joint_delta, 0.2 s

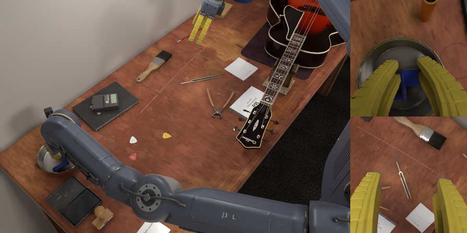R joints 94 65 -87 101 -119 93 -4, 622 -420 211, 31 13 -94, 22 -97 -6, 89. L joints 73 7 -60 33 -140 76 -30, 892 120 35, 39 -21 -90, -47 -88 0, 30. Camera 300 581 972, 24 -60 -76, -93 -38 0

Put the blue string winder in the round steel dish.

R500500500500500500500499 L499496501491502494496513
